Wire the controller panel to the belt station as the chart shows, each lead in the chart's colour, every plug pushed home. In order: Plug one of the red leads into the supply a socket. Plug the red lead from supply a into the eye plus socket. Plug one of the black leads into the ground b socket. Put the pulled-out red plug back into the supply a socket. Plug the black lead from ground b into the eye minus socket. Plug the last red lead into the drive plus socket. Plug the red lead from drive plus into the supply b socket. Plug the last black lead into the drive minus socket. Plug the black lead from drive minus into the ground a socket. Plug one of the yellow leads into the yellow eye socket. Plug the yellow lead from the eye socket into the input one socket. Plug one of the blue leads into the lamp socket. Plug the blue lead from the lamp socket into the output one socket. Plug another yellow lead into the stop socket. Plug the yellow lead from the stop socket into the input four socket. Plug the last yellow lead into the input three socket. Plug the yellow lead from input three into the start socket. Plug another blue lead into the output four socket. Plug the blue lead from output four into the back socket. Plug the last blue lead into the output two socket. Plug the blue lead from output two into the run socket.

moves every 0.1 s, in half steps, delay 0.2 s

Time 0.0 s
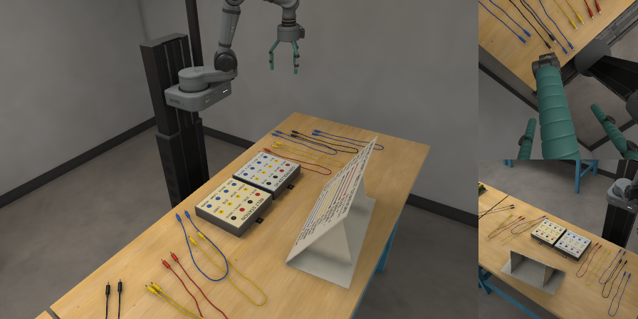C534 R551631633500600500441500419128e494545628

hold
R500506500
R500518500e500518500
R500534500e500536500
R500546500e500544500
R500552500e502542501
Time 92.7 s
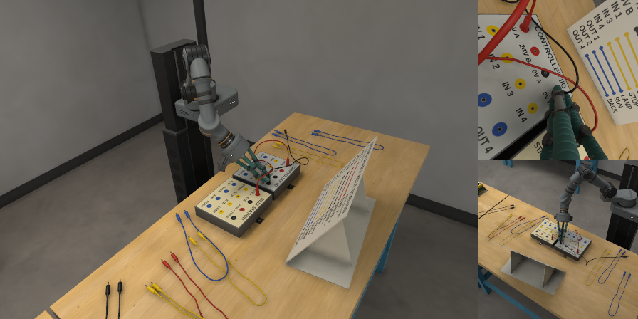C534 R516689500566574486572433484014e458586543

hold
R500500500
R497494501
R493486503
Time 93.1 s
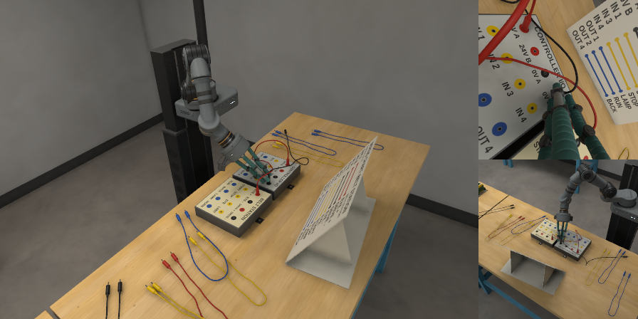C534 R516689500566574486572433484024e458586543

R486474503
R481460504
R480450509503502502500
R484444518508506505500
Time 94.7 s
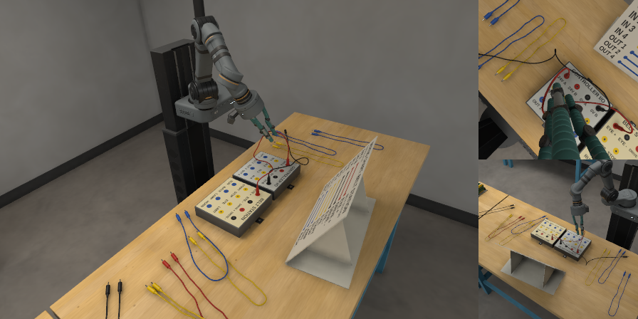C534 R526664540546587514571473436024e469568574

R544532591516512520500
R541542587512512522500
R540550586509514527500
R538550584508514529500
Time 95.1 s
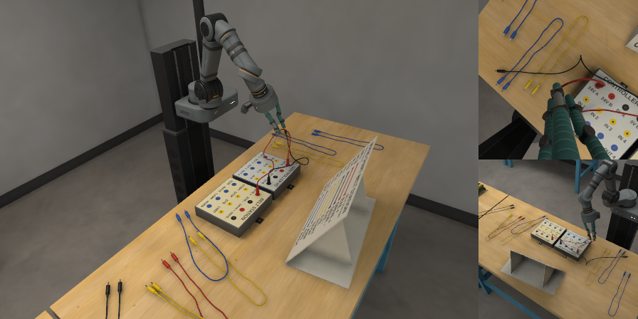C534 R535668557537590522568489427024e476568578

R536548583506514530500
R537548582506514530500
R536546581508516532500
R533542586509516534500
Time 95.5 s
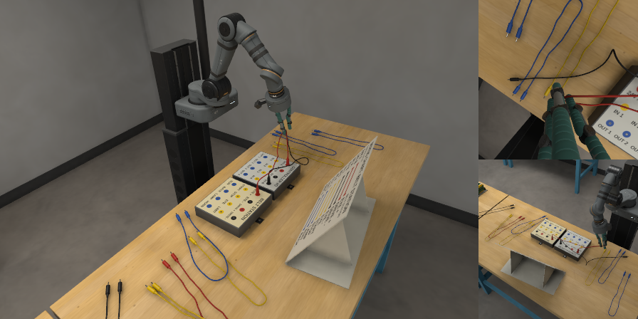C534 R544680577517596524558510419026e497571584

R533540596510512533500
R536540602511512531500
R533534603512512525500
R499492509499498494500 B500500500
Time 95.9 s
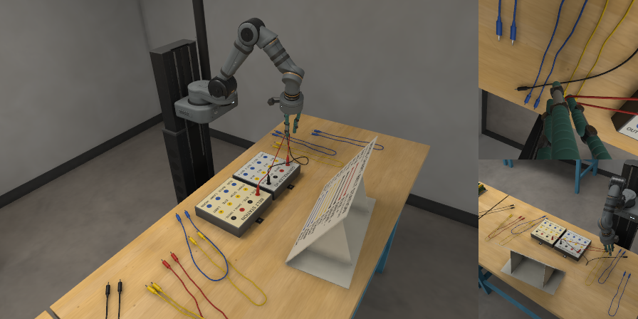C534 R550689586496597525543524413031e516578588

hold
R496494531
hold
hold
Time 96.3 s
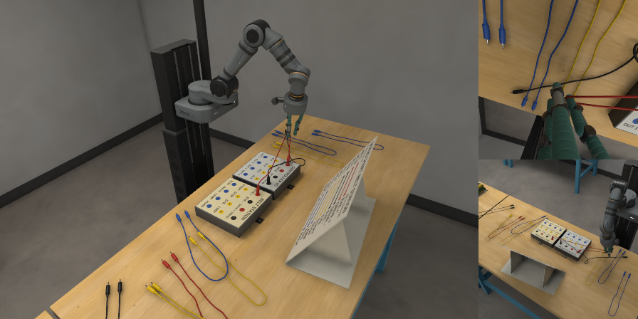C534 R550688584495598521543521412029e514577588

R504502531507500500510
R503498528506498499503
R505500525
R505502518506500499500
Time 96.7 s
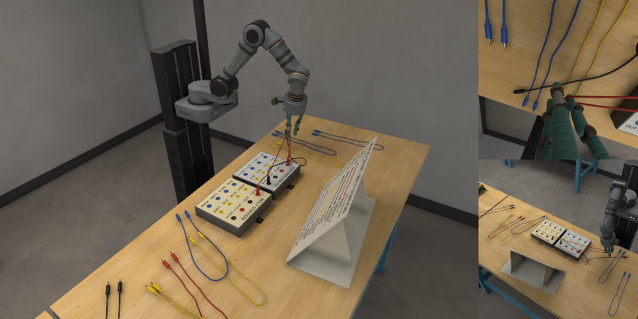C534 R550689584495597522542522412037e514577587

R502502516
R501500517
R502500518
R504500517
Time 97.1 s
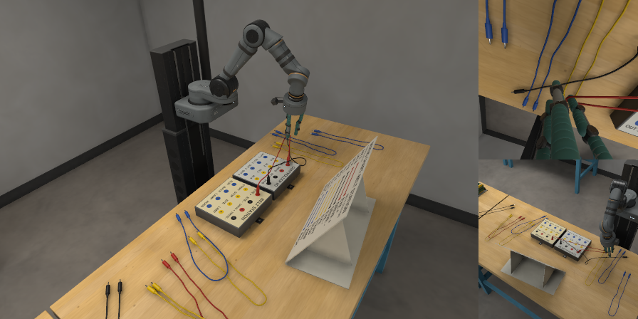C534 R550689583496597523542522412033e514577587

R503500514
R502500516
R502504525507504500500
R503508540509510504500
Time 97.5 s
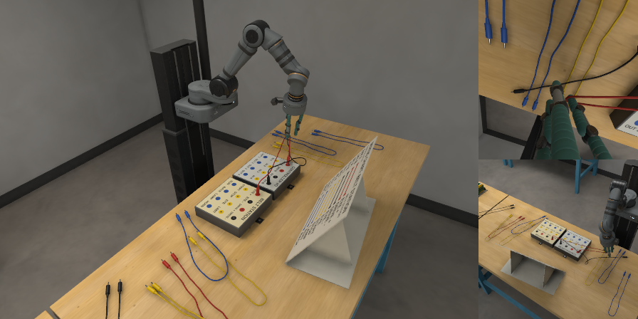C534 R550689583495597523542523412033e514578586

R503512554513516506500
R504516572516520505507
R504520586518524505500
R505520599521524504500
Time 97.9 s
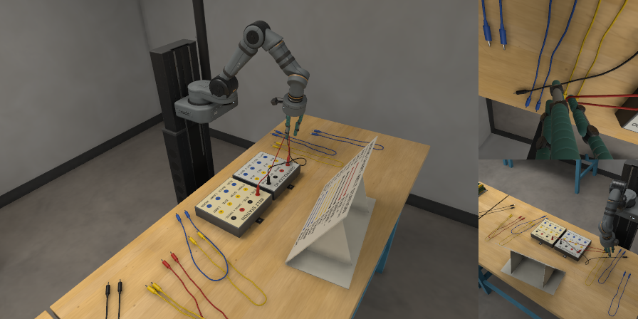C534 R550690585495597525535526410035e515578586

R502496508498496499509 B500500500
hold
hold
R502502501500500500510
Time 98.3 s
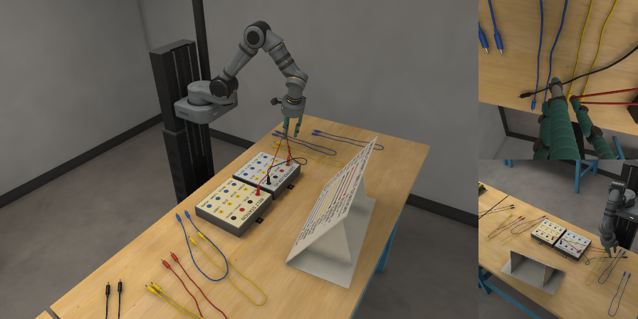C534 R550690586495597525530525408036e515578587

hold
R498500499503500499496
hold
hold
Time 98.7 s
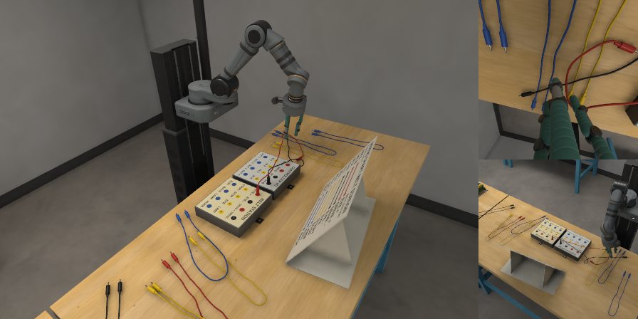C534 R550691588495596526529526408047e516578587

hold
hold
hold
hold
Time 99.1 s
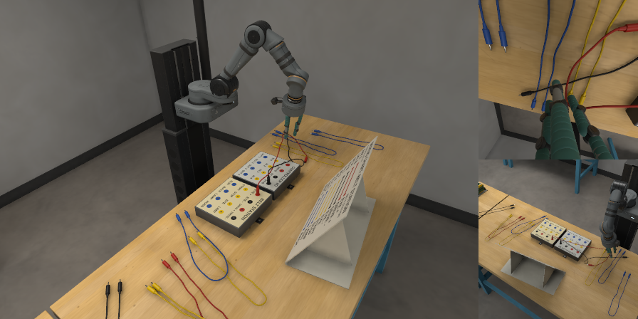C534 R549691588495596527529527408036e515578586

hold
R501496491
R501494484
R502490475
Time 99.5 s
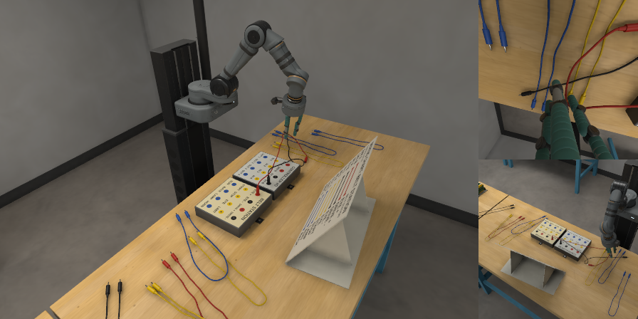C534 R549691587495596527529527408036e515578586

R502484471499496502500
R504472472499488502500
R505460474499480502500
R503452478498474503500
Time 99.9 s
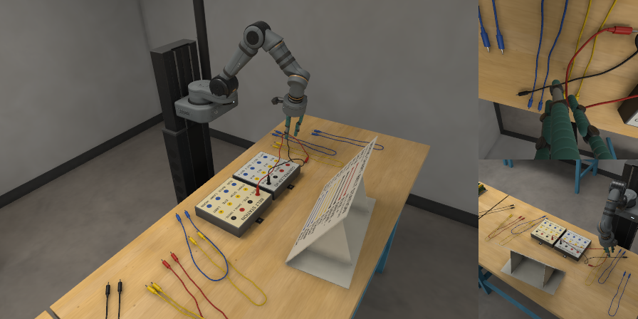C534 R550689583495596526530527409036e515579584

R501452479498472503500
R503460485498476503500
R502470489499482502500
R502486494499490502500
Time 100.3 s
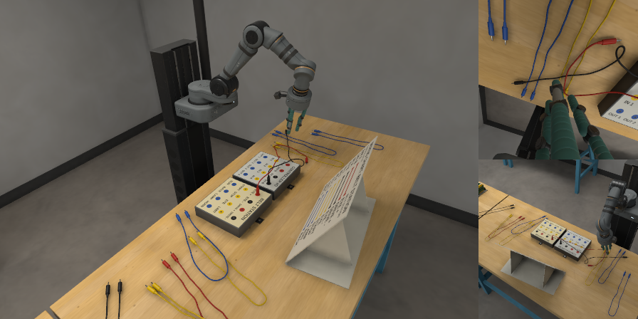C534 R551678577488596523547526416036e514578585

hold
R500500500
hold
hold
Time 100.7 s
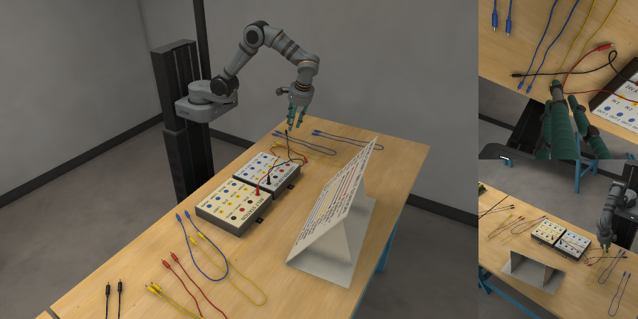C534 R551675576485597522552526419036e515578585

hold
R500492500e499492497
R500478500e499478497
R500462500e500464500
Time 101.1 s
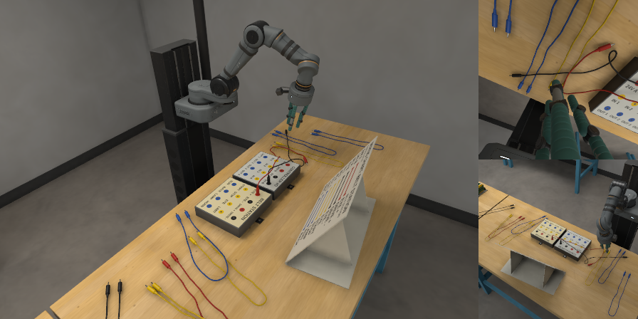C534 R551675576485597522552526419036e515578585

R500452500e499458502
R500450500e499456502
R500454500e499456502
R500458500e500458500
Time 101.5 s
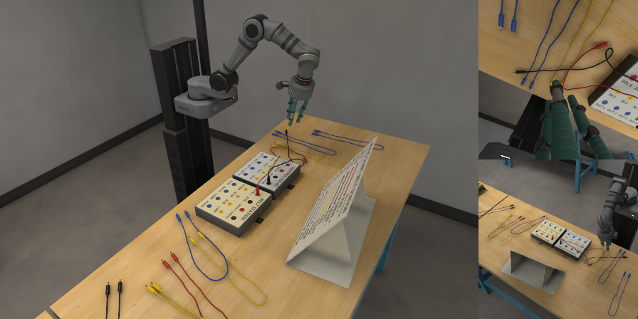C534 R551665576486597522552526419036e514569585

R500458500e500460500
R500462500e500462500
R500464500e501462498
R500468500e504462498
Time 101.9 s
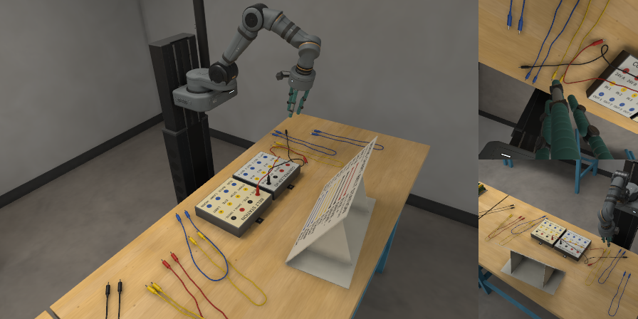C534 R551656576485597522552526419036e514560585

R500476500e504466498
hold
hold
hold
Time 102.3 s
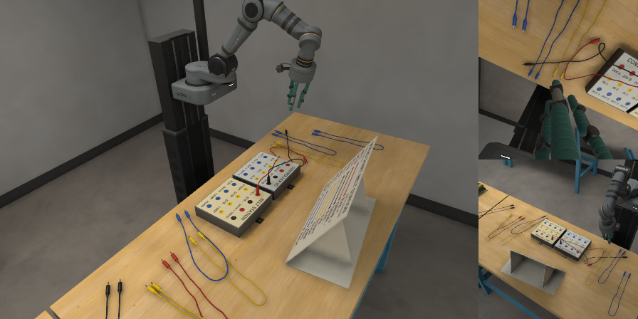C534 R551650576485597522552526419036e515553585

hold
hold
hold
R502500504501500498500
R510500511502500497500
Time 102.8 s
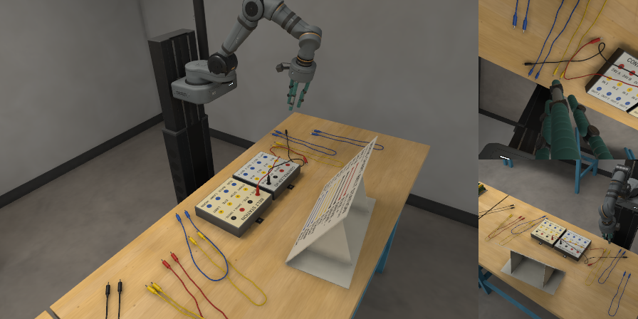C534 R551650576485597522552526419036e515553585

R517502521506502494500
R526502534508504491500
R535502545512504486500
R544500553514504483500
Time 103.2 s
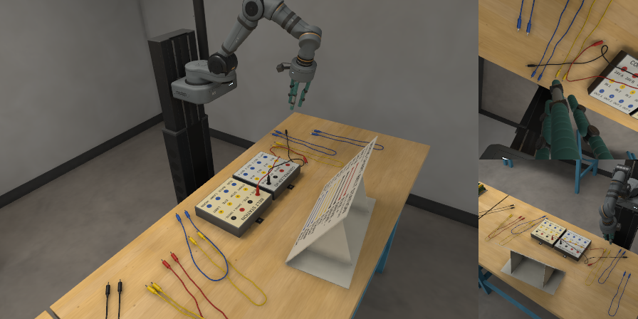C534 R553650578488596524553527419036e515553585

R549498561515508481500
R556496565516510479500e493494507
R561492568515514477500e491496506
R565488569516516475500e490496508
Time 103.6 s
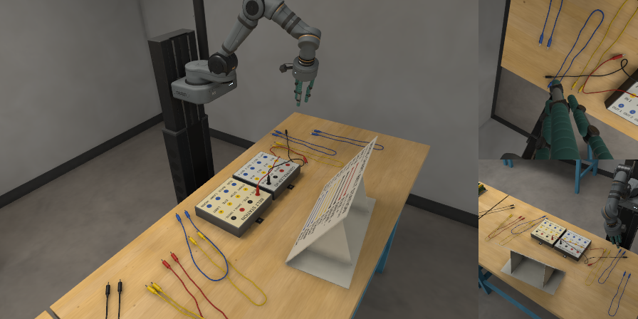C534 R562650589501594533552528420036e515553588

R568484568517520473500
R568484564517524473500
R565484554516528475500
R561484542514532478500
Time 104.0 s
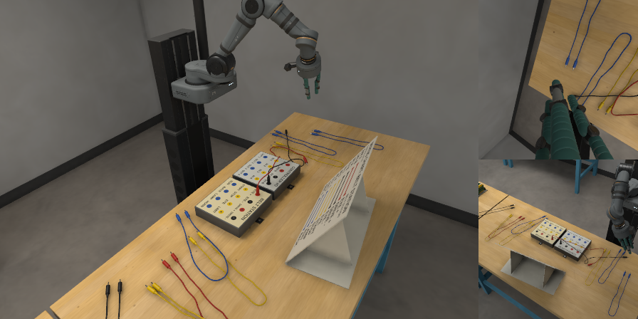C534 R578648606525587543546528416036e513551591

R552488527510536480500e484494513
R539496513507540486500e480494513
R522506493501542491500e481492514
R509518472487536494500e482492517
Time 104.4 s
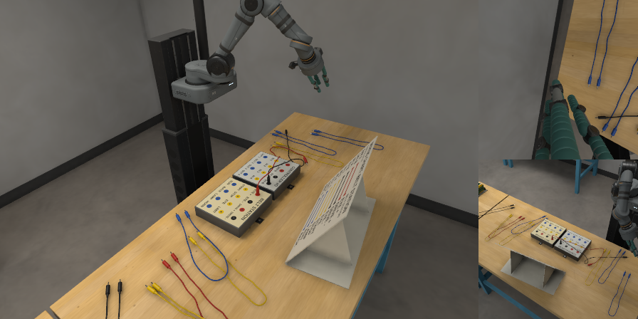C534 R590646615548578541529530409036e511550595

R502524453468516494500e489494517
R499518442452494493500e495494516
R502512439444480494500e500494514
R501508436442474498500e503496514
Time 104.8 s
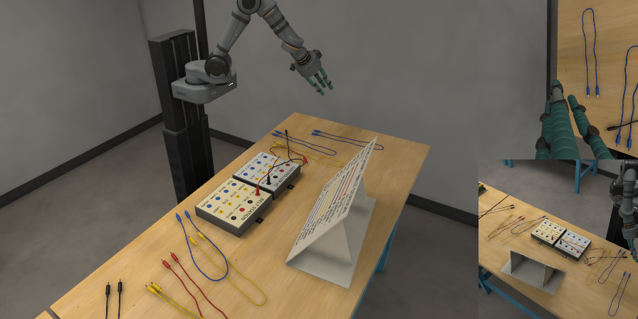C534 R592649609558579522512519402036e509549597

R498504434438474503500
R493500434436472506500e502496518
R489496436436472511500e500498514
R479494434437472516500
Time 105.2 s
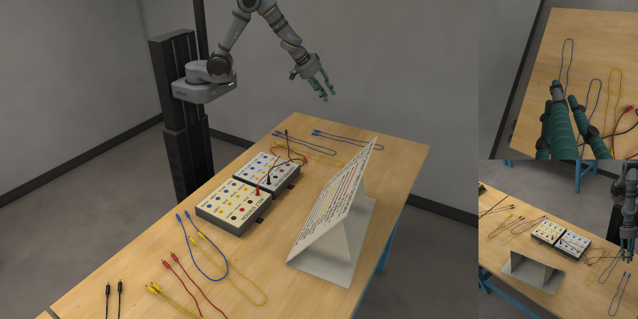C534 R592651595557582497529476407036e509548601

R476488434439472520500
R478486438441472524500
R480488446449476527500e510502514
R483490453460482529500e513506509
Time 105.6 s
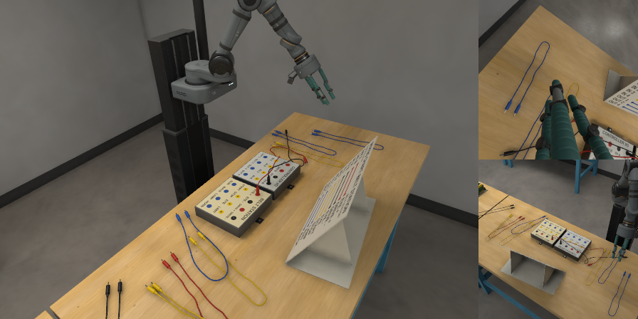C534 R587649579551580469555442440036e510547605

R485494461469484530500e519506508
R486500470475484531500e520506506
R484504477478484534500
R478506483484482535500
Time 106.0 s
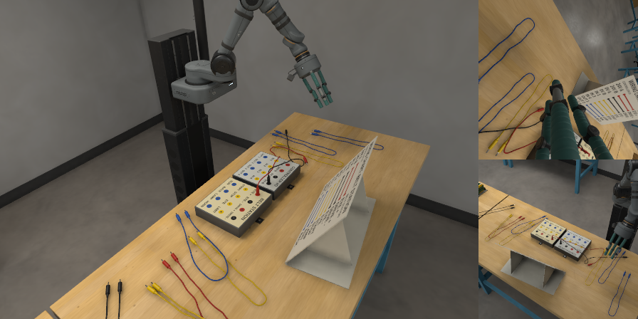C534 R583647569539579453575443466036e513548606

R475508491489482536500
R473508494490482537500
R473510501495480537500
R475512510500478536500
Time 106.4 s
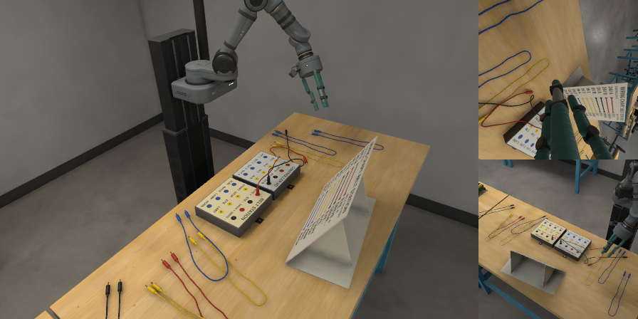C534 R578649566524583449591463482036e517549607

R473514516503478535500
R472514520506478535500
R475512524510478533500
R479512529512476529500
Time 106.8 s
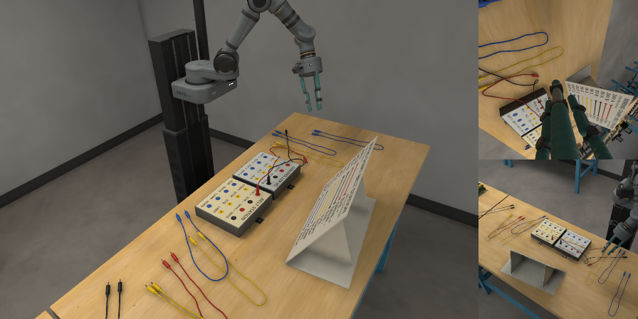C534 R572652569509588452599489498036e520550608

R480512530514476526500
R483510534515476524500e514504507
R488508540516476523500e516504513
R496506550517474521500e514506512
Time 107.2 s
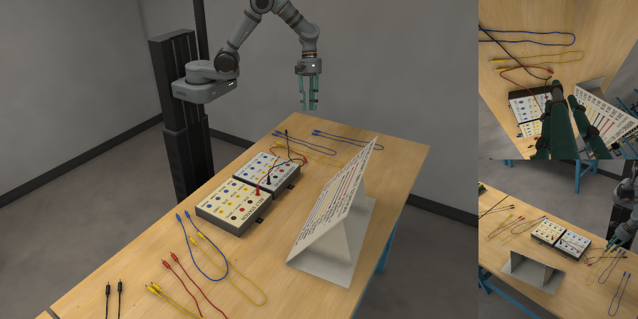C534 R568654574498592460599508514036e522551608

R503504554517472518500e513506513
R508502560516470513500e511504519
R512500565515468510500e509504523
R515498565515470510500e509504523
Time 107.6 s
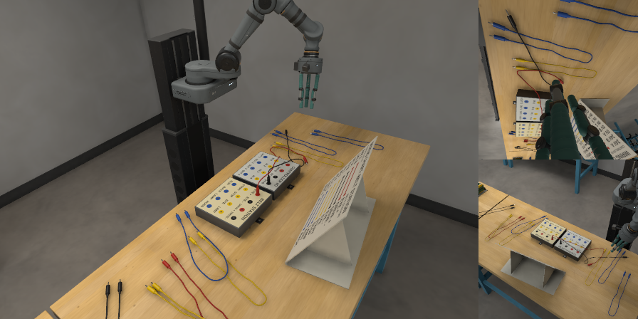C534 R567655586490596472590520538036e525552612

R515496562513472509500
R512498555513474506500
R511498550511476505500
R508498543509480504500
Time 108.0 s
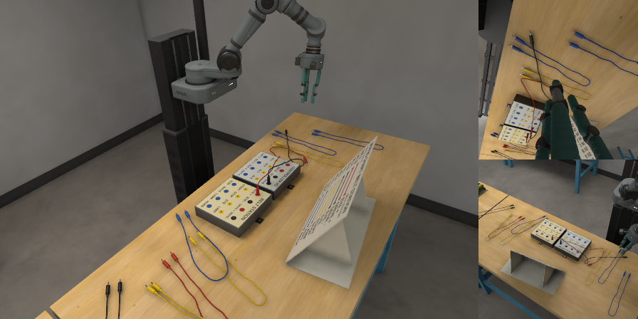C534 R570655600489597480578521559036e527553617

R507498538508484503500
R504498531508488503500
R503498521506490502500
R501498513
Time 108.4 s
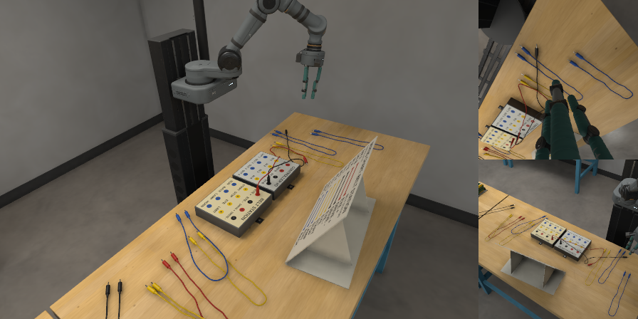C534 R571654609489598485569519570036e528554619

R501500506502498501500
hold
hold
hold
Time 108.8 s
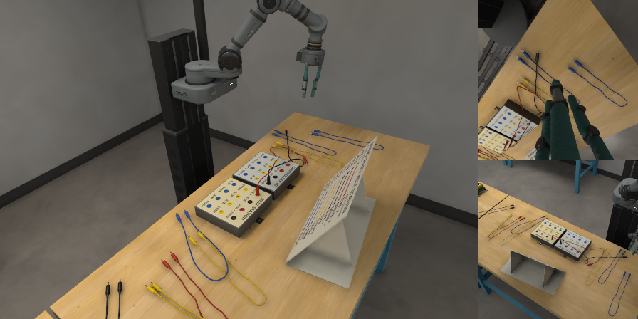C534 R572654612488598487565518574036e528554620

B500497500
B500486500
B500472500
B500458499
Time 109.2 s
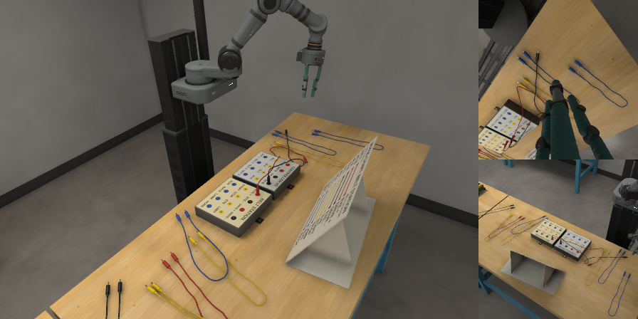C534 R572654612488598487565518574036e528554620

B501448499
B501443499
B500442499
B500445499
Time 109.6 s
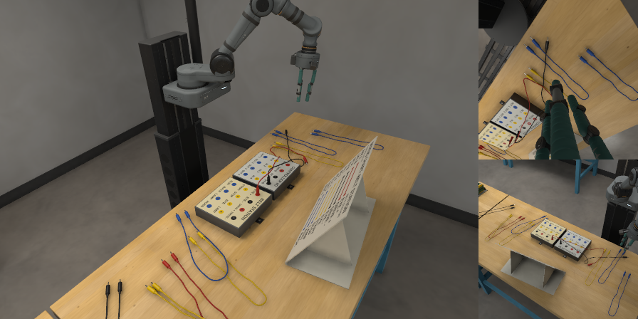C534 R560654595488598487565518574036e514554601

B500452499
B501464499
B501478499
hold
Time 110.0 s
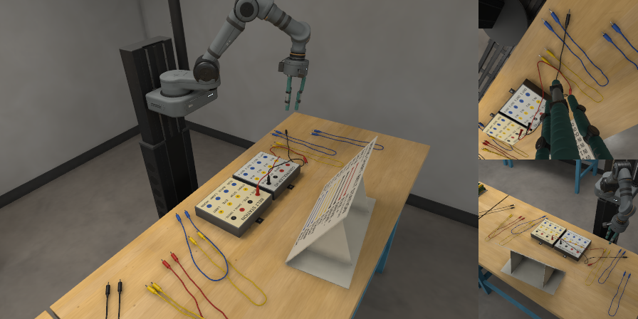C534 R547654578488599487566517574036e504554586

hold
hold
hold
hold
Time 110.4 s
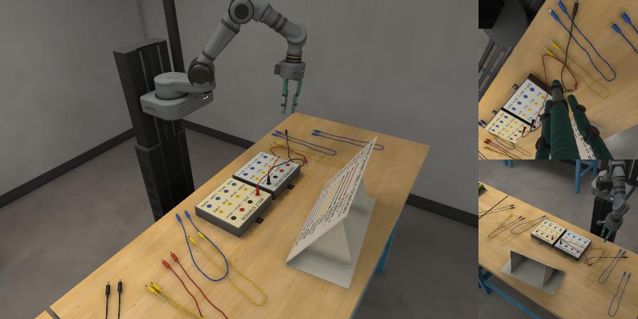C534 R544654574488598487566517573036e501554582

hold
hold
hold
hold
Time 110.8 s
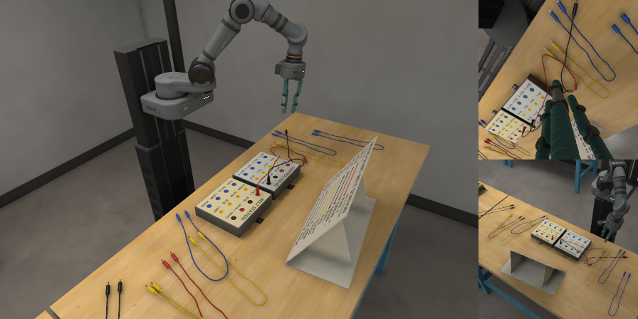C534 R544654573488598487566517573036e501554582

R501500498500500500488
R509500494500494500500
R520500487498488499500
R536504478496480499500
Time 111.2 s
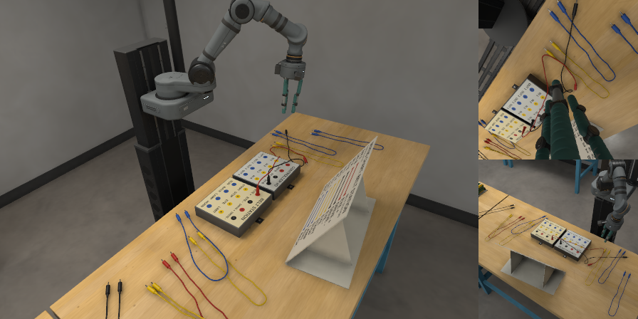C534 R544654573488598487566517573036e501554582

R544512473496470499500
R540528476494466498500
R529542481494466498500
R519556489494464498500
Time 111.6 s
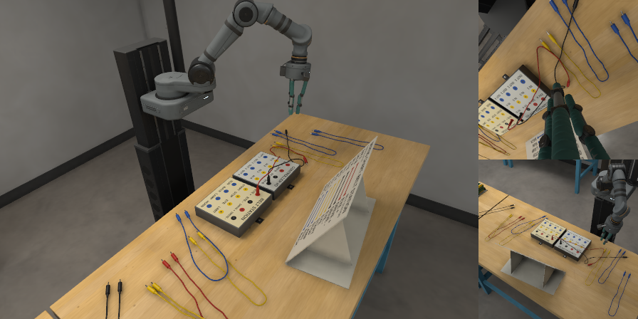C534 R552656568491598483551519584024e506559581

R513566494493464500500
R509570497491464499500
R510570495491464499500
R510570495492464502500
